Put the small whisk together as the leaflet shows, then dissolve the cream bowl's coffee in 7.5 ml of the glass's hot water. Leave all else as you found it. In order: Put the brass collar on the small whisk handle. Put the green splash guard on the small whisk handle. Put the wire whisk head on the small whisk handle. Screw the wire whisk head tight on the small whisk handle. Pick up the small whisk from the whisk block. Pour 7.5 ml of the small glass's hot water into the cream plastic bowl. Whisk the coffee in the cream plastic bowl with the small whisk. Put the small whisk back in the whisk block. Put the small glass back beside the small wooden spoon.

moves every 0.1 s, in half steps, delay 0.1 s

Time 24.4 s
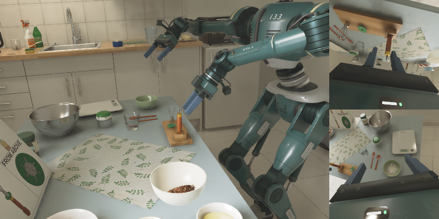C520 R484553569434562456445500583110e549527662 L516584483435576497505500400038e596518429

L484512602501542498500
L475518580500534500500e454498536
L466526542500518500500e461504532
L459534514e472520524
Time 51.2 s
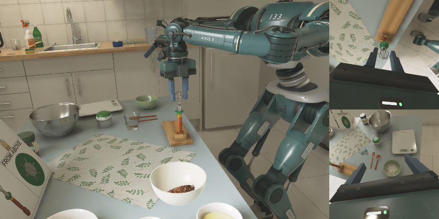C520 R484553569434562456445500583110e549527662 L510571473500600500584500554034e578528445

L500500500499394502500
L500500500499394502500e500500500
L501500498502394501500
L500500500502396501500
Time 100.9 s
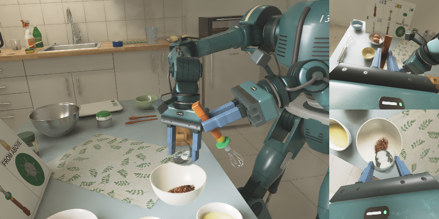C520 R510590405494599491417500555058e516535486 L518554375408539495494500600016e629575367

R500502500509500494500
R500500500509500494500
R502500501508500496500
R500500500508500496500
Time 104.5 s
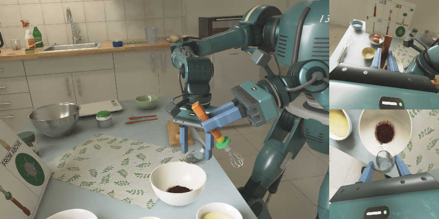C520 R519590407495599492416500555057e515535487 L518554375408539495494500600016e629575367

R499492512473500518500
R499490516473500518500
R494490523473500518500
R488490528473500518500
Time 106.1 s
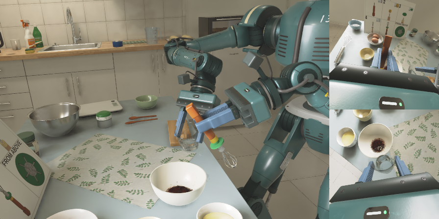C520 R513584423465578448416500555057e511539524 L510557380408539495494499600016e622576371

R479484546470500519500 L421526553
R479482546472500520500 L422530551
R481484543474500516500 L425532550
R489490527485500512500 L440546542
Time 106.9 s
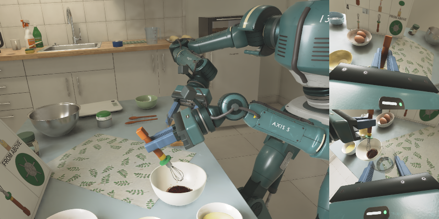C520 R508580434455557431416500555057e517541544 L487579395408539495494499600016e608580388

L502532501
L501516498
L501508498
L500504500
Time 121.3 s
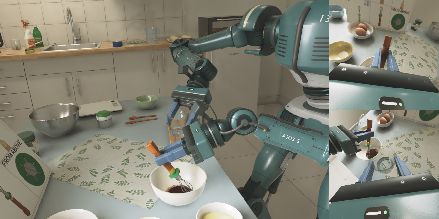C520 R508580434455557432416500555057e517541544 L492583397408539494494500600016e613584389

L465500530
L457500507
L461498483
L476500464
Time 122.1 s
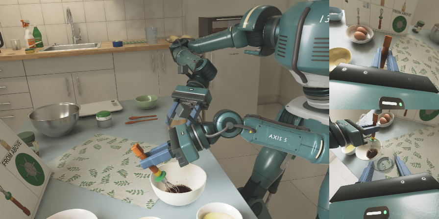C520 R508580433455557432416500555057e517541544 L484584392408539495494500600016e607579388

L499498545
L520500542
L536500525
L544500503
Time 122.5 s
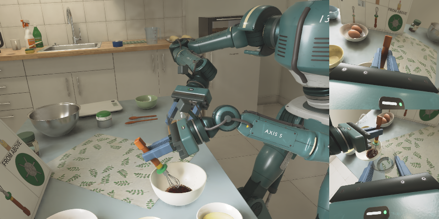C520 R508580434455557432416500555057e517541544 L487583401408539494494500600016e608583392

L537502477
L524500461
L501500455
L478500458
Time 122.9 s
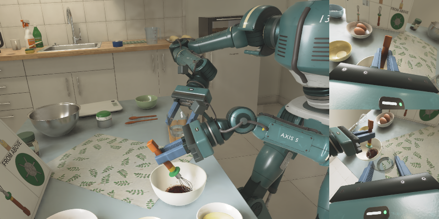C520 R508580434455557432416500555057e517541544 L492584394408539494494500600016e614583387

L464500475
L465500498
L503502521
L539500536
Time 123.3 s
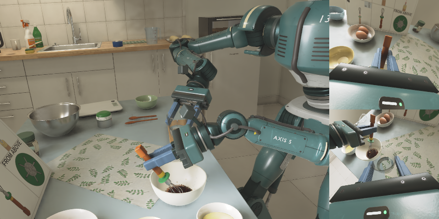C520 R508580434455557432416500555057e517541544 L487584393408539495494500600016e610581387

L512502539
L465500534
L461500493
L490500454
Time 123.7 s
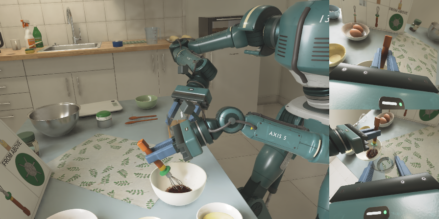C520 R508580434455557432416500555057e517541544 L485584397408539494494500600016e607581391

L527500470e527502470
L545498511
L511498537
L466500532
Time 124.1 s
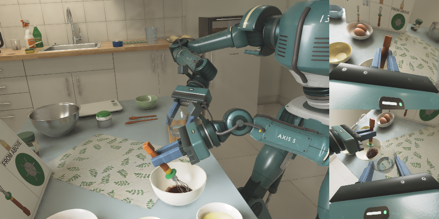C520 R508580434455557432416500555057e517541544 L490584397408539494494500600016e611583389

L462500491
L488500453
L527500470
L547498513
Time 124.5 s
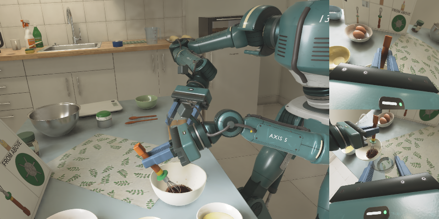C520 R508580433455557432416500555057e517541544 L487584393408539495494500600016e610581387

L511498537
L466498532
L464500493
L490500454
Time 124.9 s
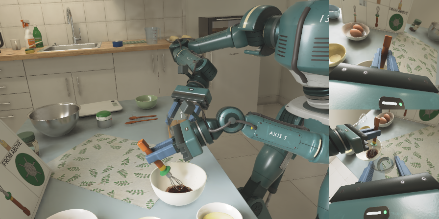C520 R508580434455557432416500555057e517541544 L485584397408539494494500600016e607581390

L526500472
L545498511
L511500537
L466500535
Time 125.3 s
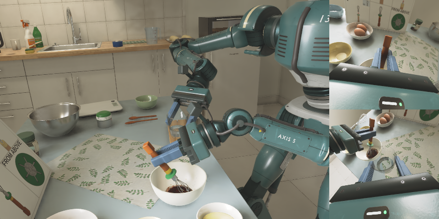C520 R508580434455557432416500555057e517541544 L490584397408539494494500600016e611583389

L473500508
L503498481
L513498477
hold
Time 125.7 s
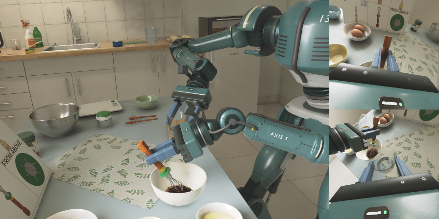C520 R508580433455557432416500555057e517541544 L487584396408539494494500600016e610582389

L500500500
hold
hold
hold
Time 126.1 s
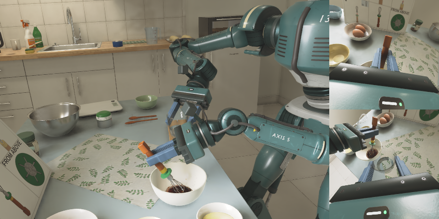C520 R508580434455557432416500555057e517541544 L487584395408539494494500600016e610582389

hold
L481500504
L469500503
L500500483
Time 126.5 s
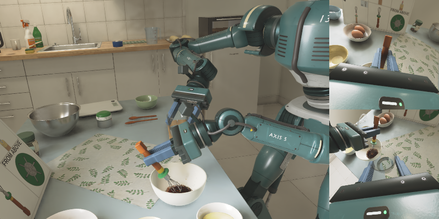C520 R508580434455557432416500555057e517541544 L484584396408539494494500600016e607580390

L534498468
L542500499e535514485
L525500541
L483500539
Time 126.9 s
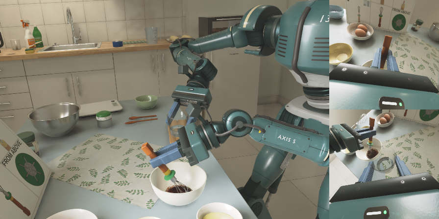C520 R508580434455557432416500555057e517541544 L490584397408539494494500600016e612583389

L453500509
L473500472
L511500452
L537498481
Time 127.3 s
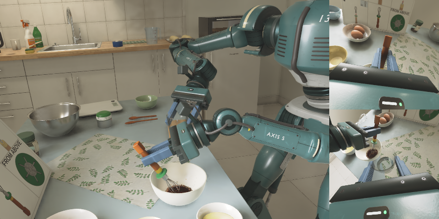C520 R508580434455557432416500555057e517541544 L486584393408539494494500600016e609580388

L540500527
L501500542
L458500527
L462500484
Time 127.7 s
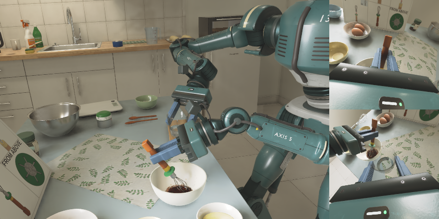C520 R508580434455557432416500555057e517541544 L486584399408539494494500600016e608582391

L494500452
L530500470
L548498511
L516498537
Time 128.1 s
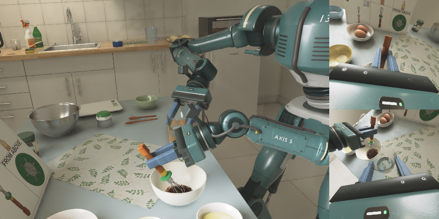C520 R508580433455557432416500555057e517541544 L490584394408539494494500600016e612583388

L471500539
L458500501
L476500460
L516498462
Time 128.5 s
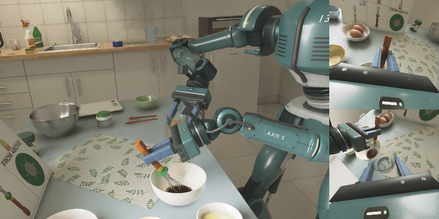C520 R508580434455557432416500555057e517541544 L484584395408539494494500600016e607580389

L549500492
L529500529e521518505
L489500545
L462500517
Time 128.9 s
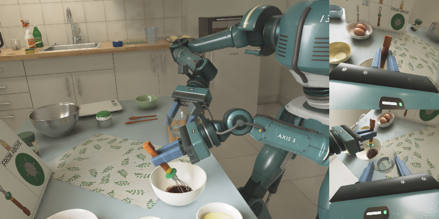C520 R508580434455557432416500555057e517541544 L489584398408539494494500600016e610583390

L462500474
L501498460
L542500473
L538500516
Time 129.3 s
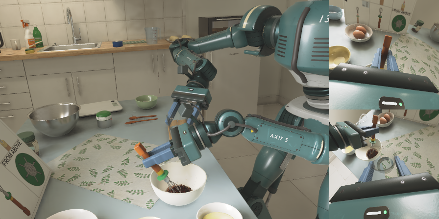C520 R508580433455557431416500555057e517541544 L488584393408539494494500600016e611581387

L507498546
L469498527
L453502490
L486500464
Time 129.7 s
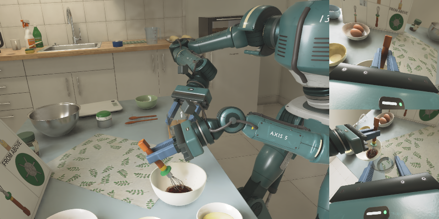C520 R508580434455557432416500555057e517541544 L484584397408539494494500600016e607581390

L529498461
L542498499
L525500541
L483500539
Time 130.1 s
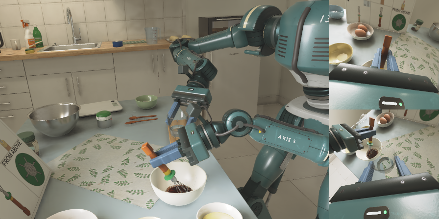C520 R508580434455557432416500555057e517541544 L490584397408539494494500600016e612583389

L453500509
L471500471
L510500453
L537498481
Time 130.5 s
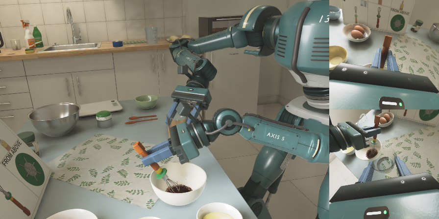C520 R508580434455557432416500555057e517541544 L486584393408539494494500600016e609581388

L540498527e530520501
L501500542e497506519
L461500529
L472500503
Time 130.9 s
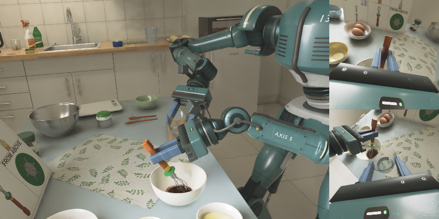C520 R508580434455557432416500555057e517541544 L486584399408539494494500600016e608582391

L506500477
L515500478
hold
hold
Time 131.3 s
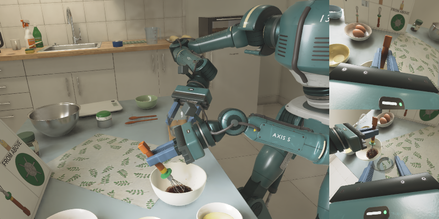C520 R508580434455557432416500555057e517541544 L487584395408539494494500600016e610581388

hold
hold
hold
hold
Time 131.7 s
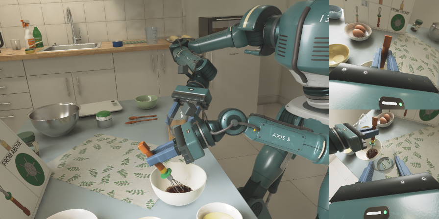C520 R508580434455557432416500555057e517541544 L487584396408539494494500600016e610581389

hold
L502496472
L506494451
L522496471
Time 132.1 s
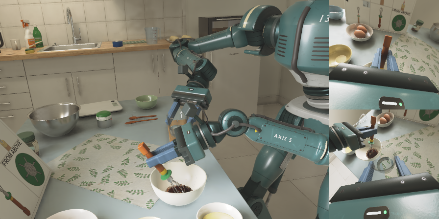C520 R508580434455557432416500555057e517541544 L488584390408539494494500600016e611580385

L534498506
L530500530
L518500541
L500500546
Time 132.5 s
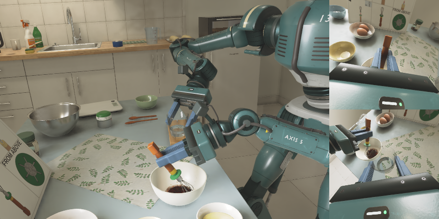C520 R508580434455557432416500555057e517541544 L494583395408539494494500600016e615584387

L482498544
L469500532
L459500518
L457500500
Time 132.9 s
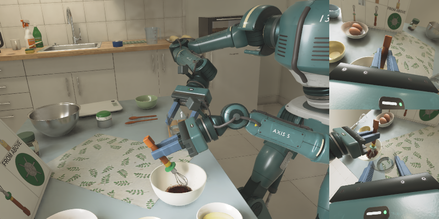C520 R508580434455557432416500555057e517541544 L488583402408539494494500600016e609583393

L458498484
L471498468
L483498457
L501500455
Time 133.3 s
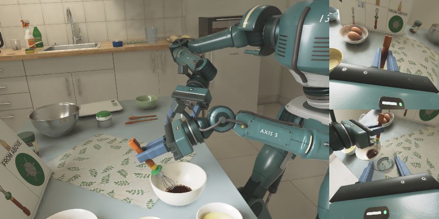C520 R508580434455557432416500555057e517541544 L481583396408539494494500600016e604578391

L518500459
L531500468
L535500480
L506500499
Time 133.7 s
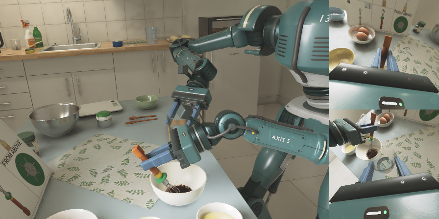C520 R508580434455557432416500555057e517541544 L486583389408539494494500600016e609579385

L474500514
L466500528
L477500538
L495498543
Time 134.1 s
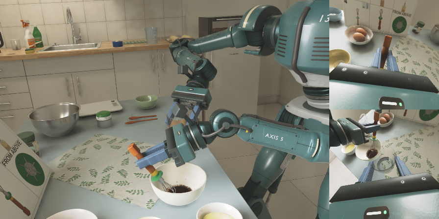C520 R508580434455557432416500555057e517541544 L481583394408539494494500600016e604578390

L511498544e503514517
L526500537e519520508
L538500523
L544500506
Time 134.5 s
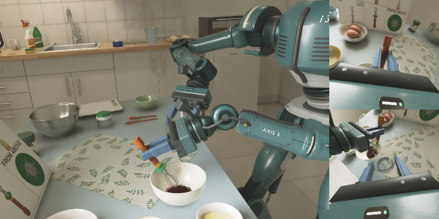C520 R508580434455557432416500555057e517541544 L486583402408539494494500600016e608582392

L544500489
L534500472
L521500461
L506500456
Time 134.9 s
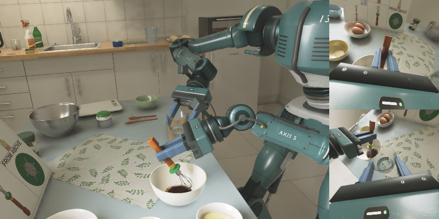C520 R508580434455557432416500555057e517541544 L494583397408539494494500600016e615584388

L485500461
L454502500
L438504538
L484502538
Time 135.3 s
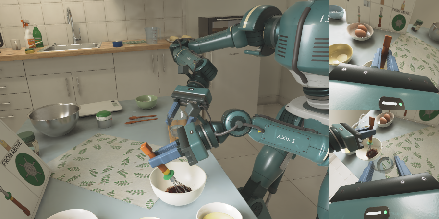C520 R508580434455557432416500555057e517541544 L485584396408539495494500600016e608581389

L539500514
L528500473
L487500455
L463500490
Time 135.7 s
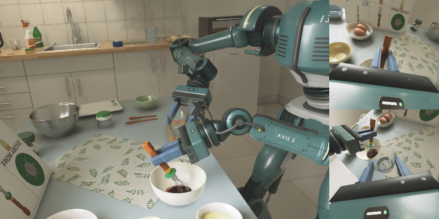C520 R508580434455557432416500555057e517541544 L488584393408539494494500600016e611581387

L466498535
L510498538
L548500511
L526500472
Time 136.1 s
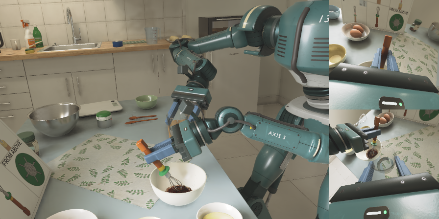C520 R508580434455557431416500555057e517541544 L489584398408539494494500600016e611583390

L485500454
L463500490
L465500534
L494498527
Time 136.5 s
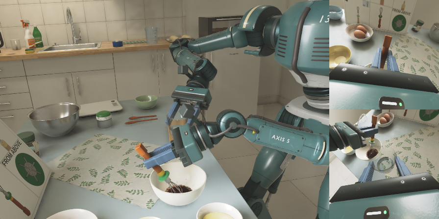C520 R508580434455557432416500555057e517541544 L484584396408539495494500600016e607581390

L523498499e521506487
L522500489
hold
L501500503
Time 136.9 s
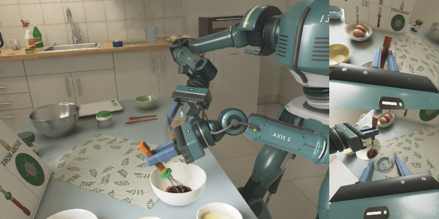C520 R508580434455557432416500555057e517541544 L487584395408539494494500600016e610581388

hold
hold
hold
hold
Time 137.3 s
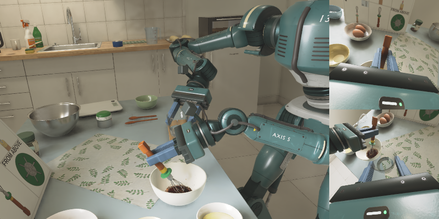C520 R508580434455557432416500555057e517541544 L487584396408539494494500600016e610581388

L488500514
L482500524
L512500515
L543500493
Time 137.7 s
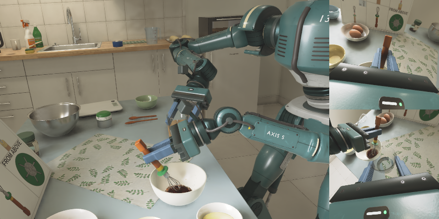C520 R508580434455557432416500555057e517541544 L487584399408539494494500600016e609582391

L526500465
L487500452
L461500483
L459498525
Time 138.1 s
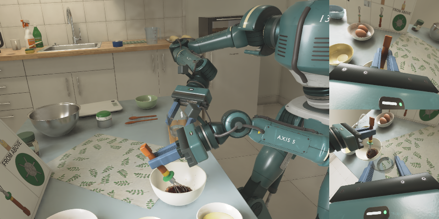C520 R508580433455557432416500555057e517541544 L486584392408539495494499600016e609580387

L495498543
L534498535
L542500495
L524500458
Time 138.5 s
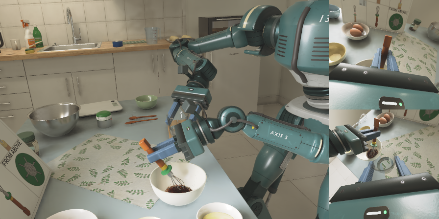C520 R508580434455557431416500555057e517541544 L490584398408539494493500600016e611583390

L484502460
L453500487
L468498526
L501498549
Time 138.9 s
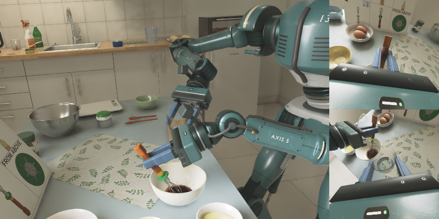C520 R508580434455557432416500555057e517541544 L484584395408539495494500600016e607580389

L534498525
L547500488
L515502460
L476500457
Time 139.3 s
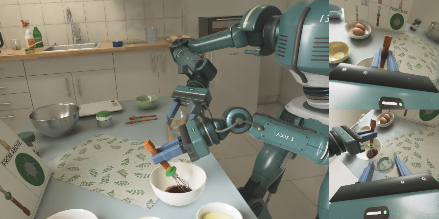C520 R508580434455557432416500555057e517541544 L490584394408539494494500600016e612583388

L457498495
L467500538
L507498543e500510517
L543498522
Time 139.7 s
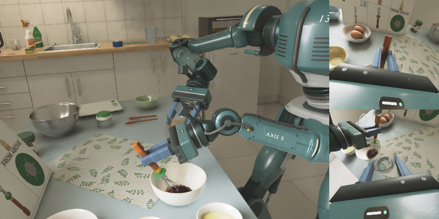C520 R508580434455557432416500555057e517541544 L485584398408539494494500600016e608581391

L540500481
L511502455
L474502468
L452500499
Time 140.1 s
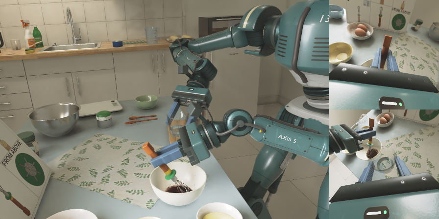C520 R508580433455557432416500555057e517541544 L488584392408539494494500600016e610581386

L475498534
L513498548
L539500517
L540500476
